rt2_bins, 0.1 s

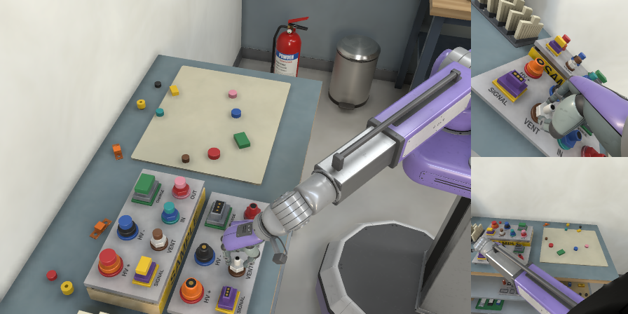R 458 608 58, 0 -1 -100, 97 25 0, 9, tips 17 26 122, 17 67 123, 7 33 70, -8 29 64, -17 31 57. Base. Camera 229 1204 1086, 25 -64 -72, -93 -38 1

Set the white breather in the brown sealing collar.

0 128 128 128 128 128 87 255 128 128 128 128 128 128 128 128 128 128 128 128 128 128 128 128 128 128
